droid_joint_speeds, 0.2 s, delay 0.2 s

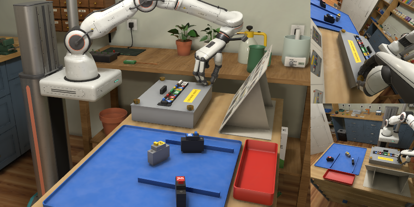R joints -22 54 56 -61 132 111, 638 160 93, 0 1 -100, -73 -68 0, 17, tips 22 49 175, 33 87 176, 9 86 176, -14 58 83, -30 58 75. Torso joints 578. Base. Camera 952 -1417 599, -32 88 -36, 94 34 -2

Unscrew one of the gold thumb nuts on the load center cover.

[-0.19, -0.65, 1.11, -0.05, -1.55, -0.39, 0.99, 0.000, 0.010, -0.002, 0.000, 0.000, 0.000, 0.000, 0.000, 0.000, 0.003, 0.006, 0.000, 0.000, 0.000, 0.000, 0.000, 0.000, 0.000, 0.00]
